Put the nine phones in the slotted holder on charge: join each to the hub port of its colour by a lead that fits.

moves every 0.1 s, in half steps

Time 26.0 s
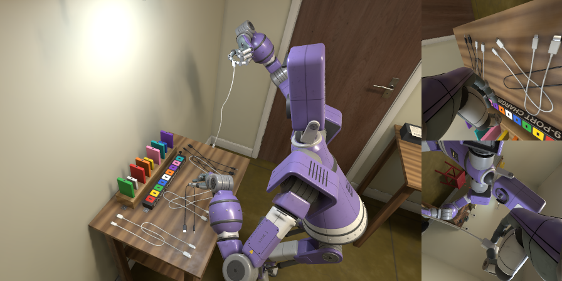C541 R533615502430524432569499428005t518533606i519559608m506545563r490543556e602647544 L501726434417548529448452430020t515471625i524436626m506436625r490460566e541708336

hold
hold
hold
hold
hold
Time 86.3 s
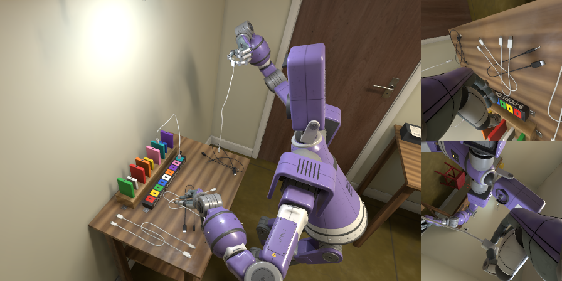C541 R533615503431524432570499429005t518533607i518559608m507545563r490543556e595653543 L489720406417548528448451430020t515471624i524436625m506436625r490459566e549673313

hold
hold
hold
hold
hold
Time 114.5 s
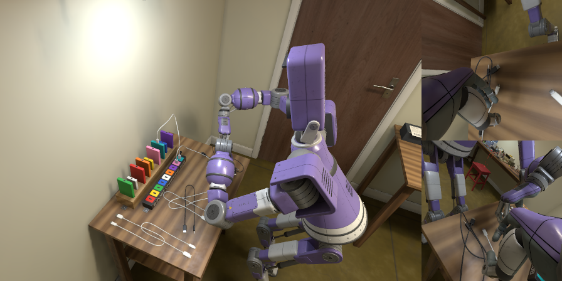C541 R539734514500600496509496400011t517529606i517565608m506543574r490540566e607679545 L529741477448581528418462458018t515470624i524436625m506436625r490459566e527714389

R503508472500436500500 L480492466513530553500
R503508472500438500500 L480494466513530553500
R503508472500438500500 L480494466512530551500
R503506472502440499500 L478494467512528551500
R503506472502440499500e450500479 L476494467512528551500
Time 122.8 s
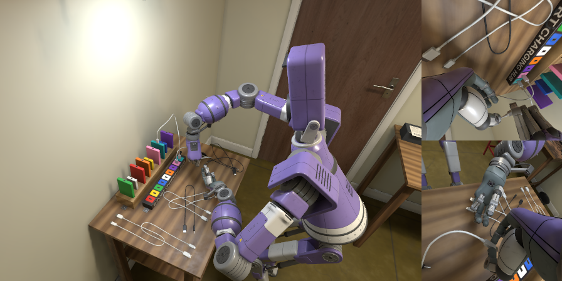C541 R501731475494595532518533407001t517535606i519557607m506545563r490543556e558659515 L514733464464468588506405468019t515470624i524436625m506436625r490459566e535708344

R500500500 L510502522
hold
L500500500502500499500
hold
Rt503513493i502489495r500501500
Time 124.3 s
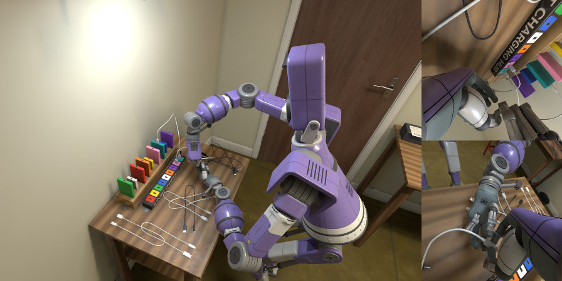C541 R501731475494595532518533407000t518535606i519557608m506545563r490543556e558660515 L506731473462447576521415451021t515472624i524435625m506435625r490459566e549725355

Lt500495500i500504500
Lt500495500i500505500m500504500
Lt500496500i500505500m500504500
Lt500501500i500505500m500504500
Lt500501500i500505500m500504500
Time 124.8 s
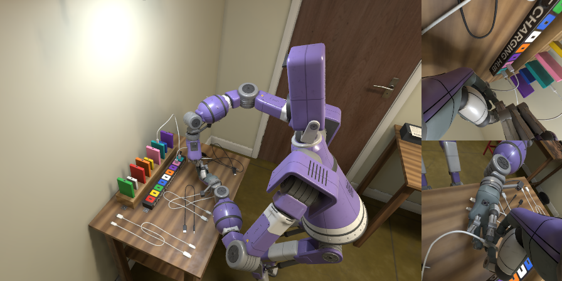C541 R501732475494595532518533407000t518535606i519557608m506545563r490543556e558660515 L505731473462447576521415451009t515466625i524443625m506441625r490459566e548724355

Li500505500m500504500
Li500505500m500504500
Li500501500m500504500
Lm500504500
Lt501492498i499504498m500501499r500500499
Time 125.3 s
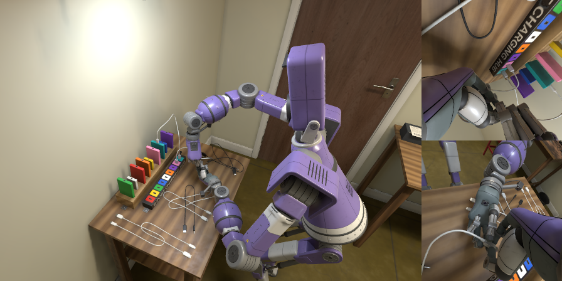C541 R501731475494595532518532407000t518535606i519557608m506545563r490543556e558660515 L505731473462447576521415451006t515468625i524446626m506447625r490459566e548725355

Lt502484495i498509497m500504497r500500497
Lt502476491i497513495m499508495
Lt502477491i496514494m499510494r500500497
Lt503477491i496513495m499509495r500500497
hold
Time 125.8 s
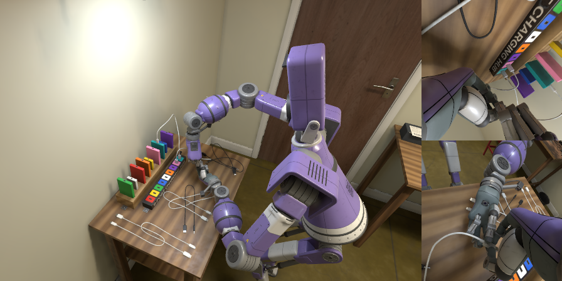C541 R501731475494595532518533407001t519535606i519557608m506545563r490543556e558660515 L505731473462447576521415451001t515463624i523447626m505448624r490459562e547724355

Li497514495r500500497
Lm500509495
Lt503477491i497515494m501510495r500499497
hold
hold
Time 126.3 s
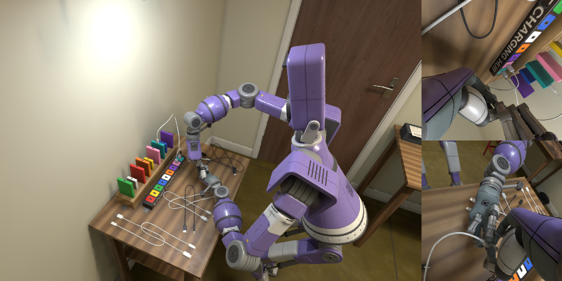C541 R501731475494595532518532407001t519535606i519557608m506545563r490543556e558660515 L505731473462447576521415451001t515463624i523447626m507447624r490459558e548725355

Lt503476490i497515494r500499498
Rt501510494i502491495 Lt502483494i498512496m498507497
Rt500503498i500497498 Lr500499498
Rt500499500i499500500 Lm498508497r500499499
Rt500499500i499501500 Lt502482494
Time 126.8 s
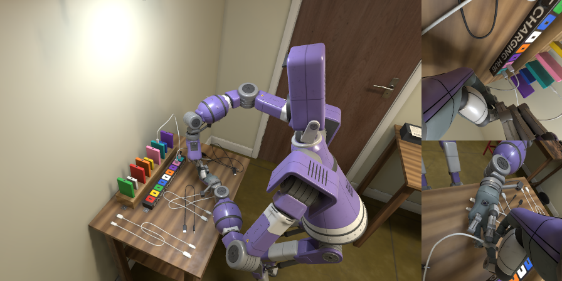C541 R501731475494595532518533407002t518534606i518557608m506545563r490543556e558659515 L505731473462447576521415451001t515464624i524448626m507447625r490457556e548725355

Rt500498500i500502500
Rt501498500i500502500
Rt500494500i499507500m500500502r500499502
Rt499492501i498510500m500499506r500499505
Rt499495500i499510500r500499505
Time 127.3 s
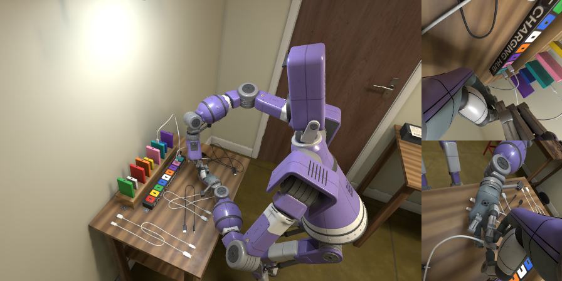C541 R501731475494595532518533407012t518527607i518564607m506544565r490543558e558660515 L505731473462447576521415451001t514464625i524449626m507447625r490457556e548725355

Rt499500500i499504500m500500506r500499505
Ri500499501m500500506r500499505 Lt503480493i497511496m499509496
Rr500498504
R500498500i500498500r500499503
R495490495m500500501 Lt503479492i497512495m499510495
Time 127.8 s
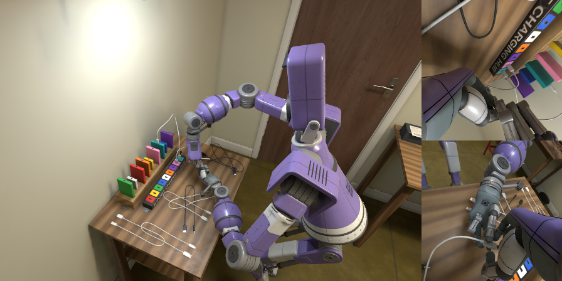C541 R501731475494595532518533407013t517527607i517567608m506543573r490540565e558660515 L505731473462447576521415451001t514465625i523449626m507448626r490457556e548724355

R490478494
R487468499
R486462508
R486460516
R487462520
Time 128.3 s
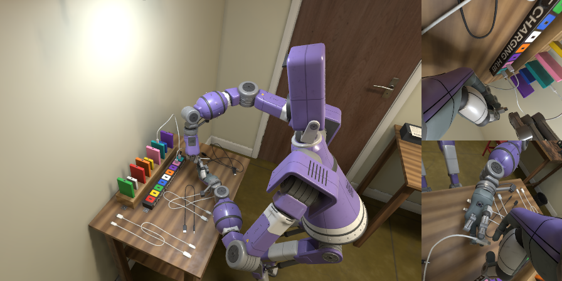C541 R498724476494595532518532407013t517528606i517567608m506543574r490540566e557657514 L505731473462447576521415451001t514465625i524450626m508448626r490457556e548724355

R492476515
hold
hold
R500500500
R501500504500502500500
R513504515496508501500 L496494499504498491500
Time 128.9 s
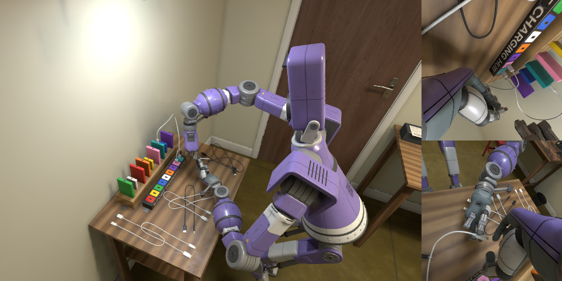C541 R497721478494595532518532407013t517528606i517567608m506543574r490540566e557656514 L505731473462447576521415451001t514465625i524450626m508448626r490457556e548725355

R525508530494516502500 L490488501507498481500
R542512553490526503500e559496569 L486480502512496468500
R554514568487536504500 L482476501515496458500
R565516577483542505500 L477470500519496451500
R571520584481546505500 L475468501520494447500
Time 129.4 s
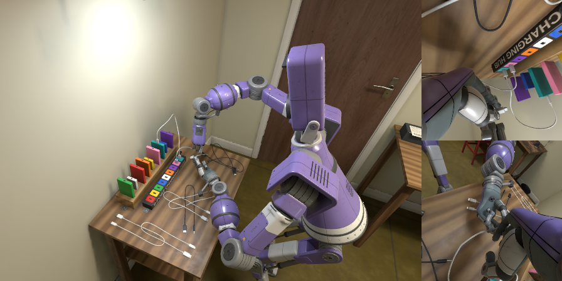C541 R508724491498597524493524403013t517528606i517567608m506543574r490540566e573656531 L500726473445453569498419442001t514465625i524450626m508448626r490457556e542721355

R572520586481546505500e621516576 L476468503520494447500
R572518588481546505500e621510562 L475466501520494447500
R574518587480548503500 L473464499522494446500
R574518587480548503500 L473464499522494446500
R571520584483544505500 L473464501522494444500
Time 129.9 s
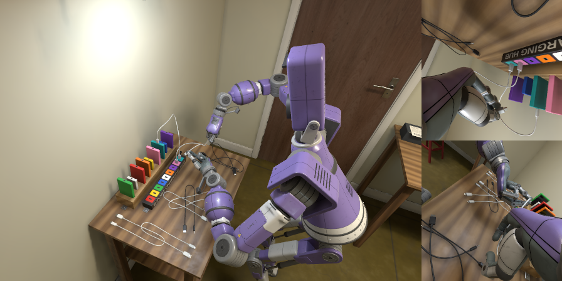C541 R527729512500600507453506412013t517528606i517567608m506543574r490540566e605661546 L493718473423473558466440427001t514465625i524450626m508448626r490457556e535716356

R562518574485538504500 L473464501520496447500
R550514559488532503500 L471464500520496447500
R537510544490524503500 L468466498520494445500
R519504522496512501500 L463468502520494447500
L452470505522494444500
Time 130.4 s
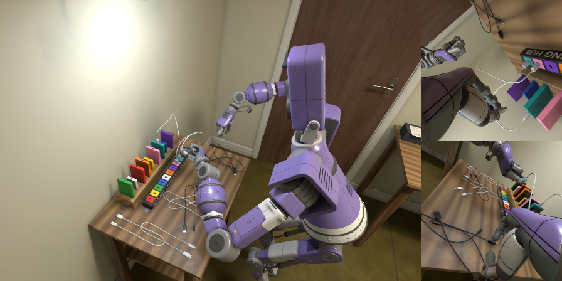C541 R538732525497600497432496426013t517528606i517567608m506543574r490540566e624664548 L485710473414503551449475417001t514465625i524450626m508448626r490457556e528708356

L432478515520494447500e465466522
L413488522520494447500
L401496532519496451500
L399502533517496456500t503477491
L418506525512498470500t503475491i496513495m497511494
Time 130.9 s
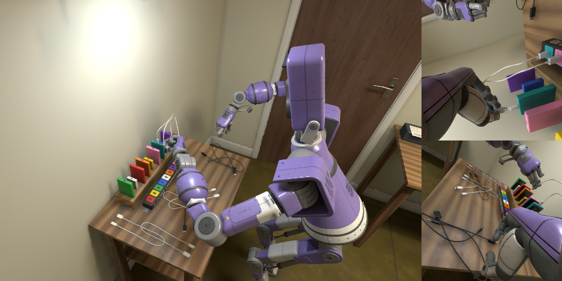C541 R538732525498600498432497426013t517528606i517567608m506543574r490540566e624664548 L464709479420532551451513414001t514465625i524450626m508448626r490457556e516695365

L443512518507498481500t504473489i496514494m497512493
L458516514503498489500
L463520515502498493500
L463522510t504473489
L477518506499500498500
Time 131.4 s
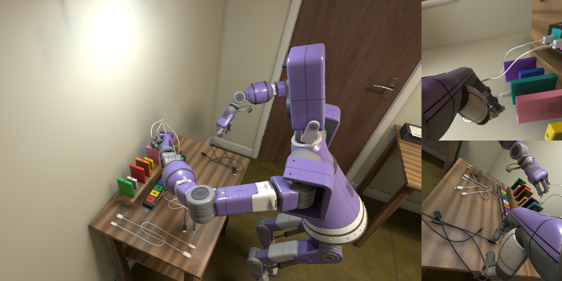C541 R538732525498600498432497426013t517528606i517567608m506543574r490540566e624664548 L452713483422537551454522414000t515458623i524454624m503449625r490457556e508675374

L490510503i496509496
Lt503480491
hold
Li495508496
Rt500499500
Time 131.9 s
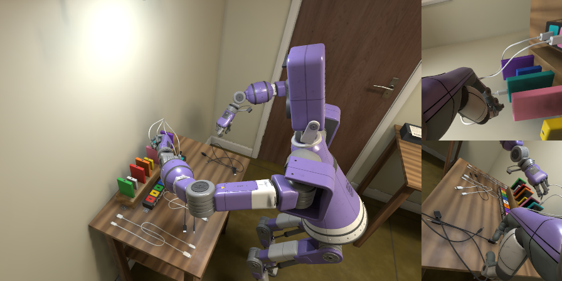C541 R538732525498600498432497426013t517528606i517567608m506543574r490540566e624664548 L450714483423538551454522414000t515458623i525455624m503449625r490457556e508673376

L508492498
L519484493
L531480485
L540480480
L557480467500502500500
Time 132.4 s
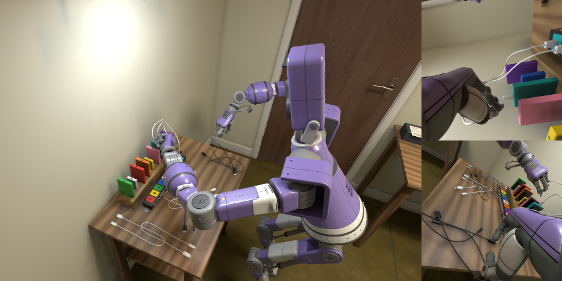C541 R538732525498600498432497426014t517527606i517567608m506543574r490540566e624664548 L456710481423538551454522414000t515458623i524454624m503449625r490457556e511683369

L570480453
L589480446501500502500
L599488445
L597498452491506511500
L584508466478514525500
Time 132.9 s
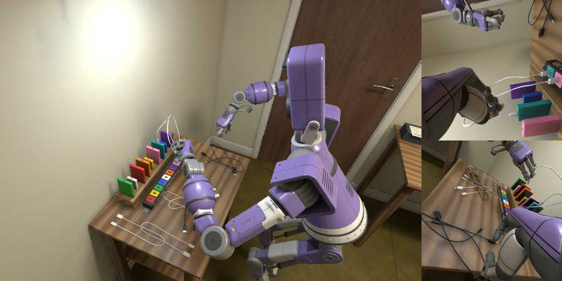C541 R538732525498600498432497426014t517527606i517567608m506543574r490540566e624664548 L478708468423537551452518414000t515458623i524454624m503449625r490457556e524701352

L562514485468520534500
L541520497463524539500
R489496489502496499500 L524520506461526540500
R473490472505488496500e463488500 L518520505459524539500
R452480449511480495500e429480497 L518518505459524539500
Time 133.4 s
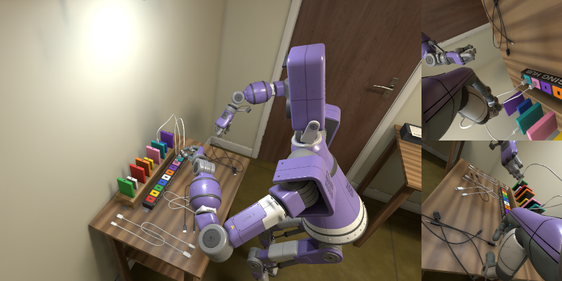C541 R536731523499600499435499424014t517527606i517567608m506543574r490540566e620663548 L489712467422528556438472427000t515458623i524454624m503449625r490457556e520692350

R437472430514472492500e406476491 L518520505459524540500
R425468417518468491500e384476481 L518520505459524540500
R419464413518464491500e370472466 L518518505461524540500
R418464407520462490500e361468450 L520518505461524538500
R415462405521462492500e366468436 L520520505459524540500
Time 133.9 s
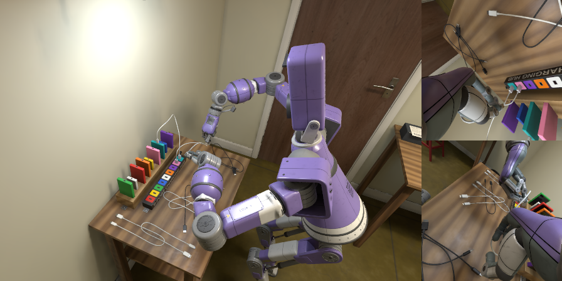C541 R518723503504599515460515410014t517527606i517567608m506543574r490540566e591656542 L494716468426522563443430458000t515458623i524454624m503449625r490457556e515685356

R418466409521464492500e373474424 L520520505459524540500
R422464414519466493500e384478414 L518516505459524540500
R438474428514472492500e409486420 L518520505459524539500
R451476443511478495500e432484430 L519516507459524540500
R472488468508488498500i500501500e463494458 L520518505459524540500t502483492m502509495
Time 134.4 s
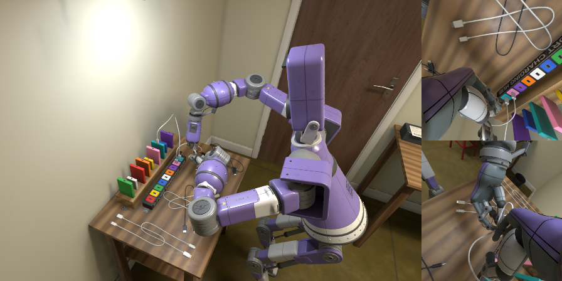C541 R500715484505595531487531406014t517527606i517567608m506543574r490540566e564651521 L499721470433521571469405499000t515455622i525453625m503451624r490457556e510680367

Re485498483 L520518505461524540500t502484493m502508496
L520520505459524540500
L519516507459522540500t501486494i496509496m502507496
R500500500 L516516506463520537500t501483493i495510496m501509495
L514514506466520534500t501481491i494511495m500510494
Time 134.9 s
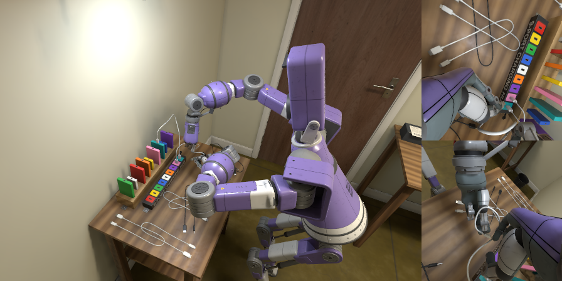C541 R499714483504595532489533406014t517527606i517567608m506543574r490540566e562651519 L504726471441524577507407535000t517456623i526452625m507450625r490457556e508677380

L514512504471518529500t500482492m498511494
L511510503477514523500t500484493m498511494
L507506502485508514500t502488495i499513495m500509495
Lt503494498i503510496m501505497
Lt501497499i502508497m500504498r500501502
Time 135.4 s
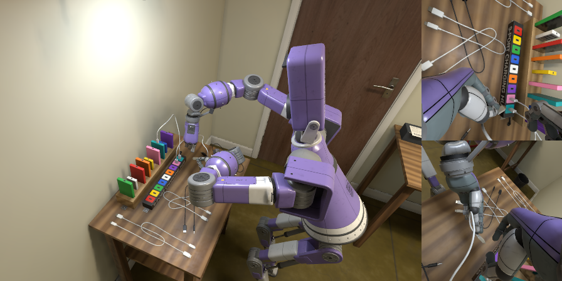C541 R499714483504595532489533406014t517527606i517568608m506543574r490540566e562651519 L506728472444528578527417549000t514456623i523452625m507452625r490457556e508675388

L500502500500500500500i500505498m499502499
Lt502494498i499504498r500501502
Lt502492498i499505498m499503498
Li499501499r500500501
Lt502491497i498501499r500500501
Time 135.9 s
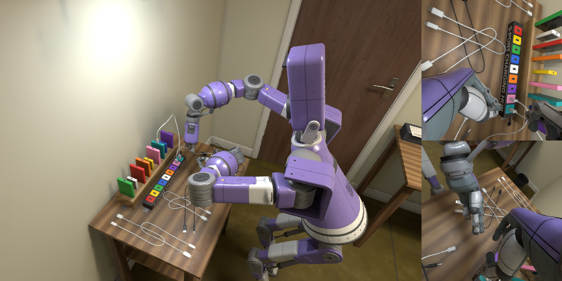C541 R499714483504595532489532406014t517527606i517568608m506543574r490540566e562651519 L506728472444528578527417549000t515458624i524454624m506451625r490458558e508675388

Lt501493497i498500499m500503498r500500501
Lt501495498i499500499m500502498r500500499
Lt501499499i500499500m500500499r500500499
Lr500500501
Li501499500
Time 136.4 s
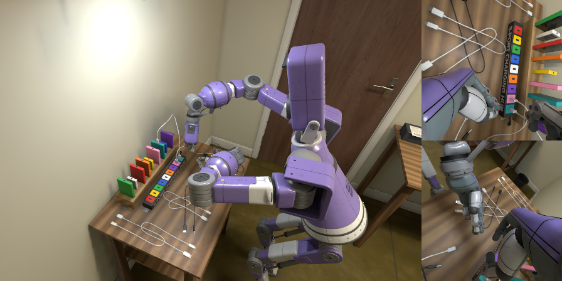C541 R499714483504595532488532406014t517527606i517568608m506543574r490540566e562651519 L506728472444528578527417549000t514458623i523452625m506450625r490458558e508676388

Lt500498500m500501500r500501502
Li501498500 B500501500
Lt500499499 B500506500
Lt500499499 B500500500
hold
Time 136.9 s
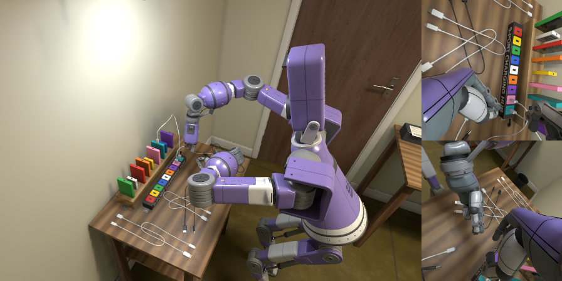C541 R498714481504595532488533406014t517527606i517568608m506543574r490540566e562651519 L506728471444528578527417549000t514459623i524452625m506450625r490459560e508676387

hold
hold
hold
hold
hold
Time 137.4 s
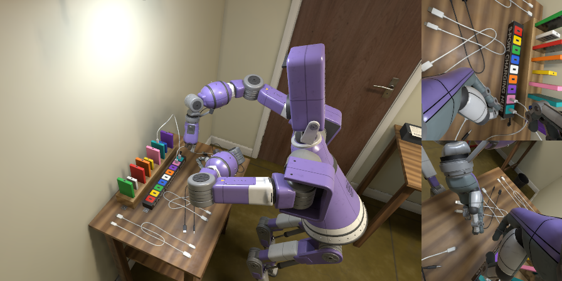C541 R498714482504595532489533406014t517527606i517568608m506543574r490540566e562651519 L506728472444528578527417549000t514459623i524452625m506450625r490459560e508676388

hold
Li501498500
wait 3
Li501497500
hold
hold
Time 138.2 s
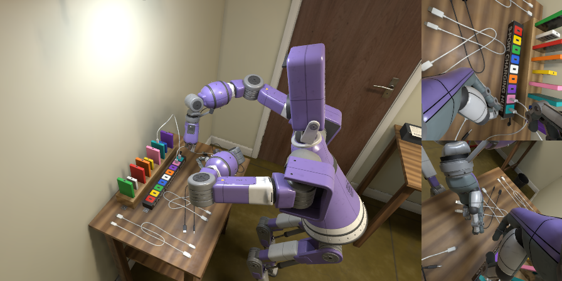C541 R499714482504595532488532406014t517527606i517568608m506543574r490540566e562651519 L506728472444528578527417549000t514459623i524452625m506450625r490459560e508676388

R499484496t499495500i499504500 L509488487t499500500i501496501m500499500r500500501
R500468494i499505500 L517478472501498498500t499508501i503490502m500491501r500500502
R511462501496504501500 L516478462504488493500t499517501i502479502m500482501r500501505
R523476516494510502500t500498500 L508488460508478485500t500520501i502475502m500479501r500501505
R540502545491520505500 L498496463512466478500i500483500m500485500
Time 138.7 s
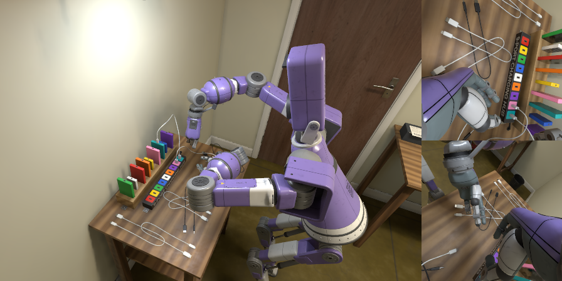C541 R501708484505595530484530406022t516522606i517572608m506543574r490540566e565648522 L509725464439529573516413547030t513476624i526431627m506431626r490460565e508675383

R553528564487524506500e579510573 L492500465516460475500t501507500i498492498
R567542577483528507500 L489504461519454470500t501502500
R570544580484530509500 L488504458518452468500
R570546580484532509500 L486506456520452467500
R571546582481532507500 L484504457520450467500t501499500i499500500m501501499
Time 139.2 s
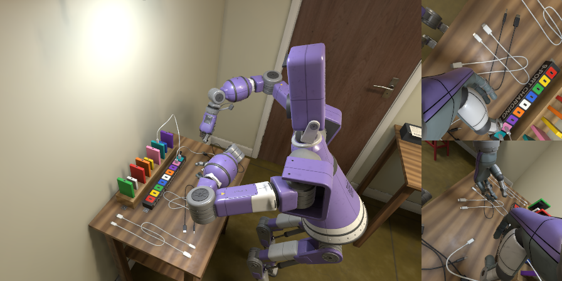C541 R518719503503599515458515410022t517521606i517573608m506543574r490540566e589655541 L505726453422538550475408531038t514480624i524427625m506427626r490460566e509679375

R570546580481530507500e613528541 L484504459520450467500
R573546581483530507500 L484502457519450465500
R567544577485530506500 L484502457520452467500
R561538570485526506500 L482502457518452468500
R549532557489522505500 L482504457518450468500
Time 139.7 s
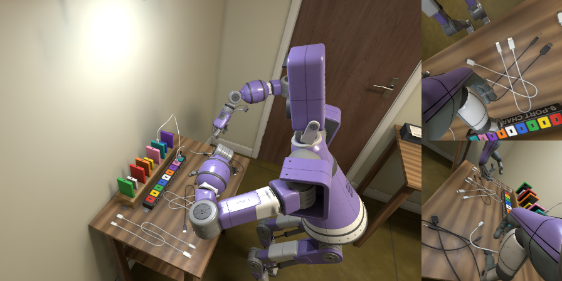C541 R535730522499600500436499423022t517521606i517573608m506543574r490540566e617662548 L501727441420555522443418496036t515479624i523427626m507428625r490460566e511681363

R535524542491516505500 L480502458520450467500
R518512520 L482502457520452467500
L479502456520452467500
L479504454520450467500
L479504454518450468500
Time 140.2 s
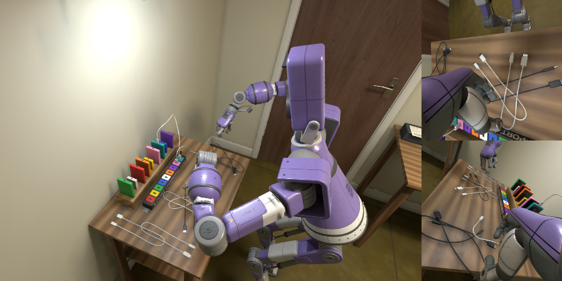C541 R538732525497600497433496426022t517521606i517573608m506544574r490540566e624664548 L496729429434575501433441455036t515479624i523427626m507428625r490460566e516682350

L479502456518452468500e523488448
L479502456520452467500
L476502453520450467500
L478506452519450465500
L478504452520452467500
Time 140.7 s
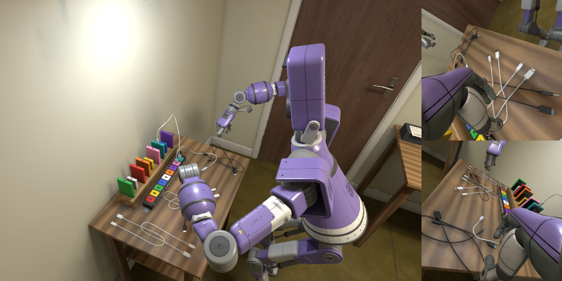C541 R538732525497600497433496426022t517521606i517573608m506544574r490540566e624664548 L492730417460591492447470421036t515479624i523427626m507428625r490460566e523679337

L478504452520452467500
L476504453520452467500
L478506452518452468500
L479504456517456470500
L483504461514462475500
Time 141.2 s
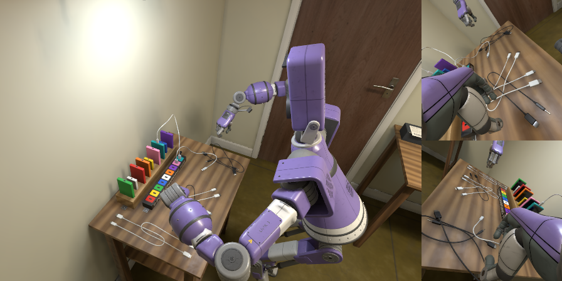C541 R538732525497600497433496426022t517521606i517573608m506544574r490540566e624664548 L488731405490599498480496402036t515479624i523427626m507428625r490460566e530677327

L484504467513468480500
L488504472512472482500
L493502481507482488500
hold
hold
hold
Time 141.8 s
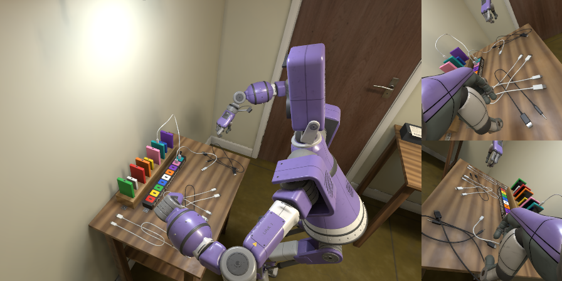C541 R538732525498600497433496426022t517521606i517573608m506544574r490540566e624664548 L486732401500600504496504400036t515479624i523427626m507428625r490460566e534676324

hold
B500502500
B500508500
B501517500
B502525500
B502530501
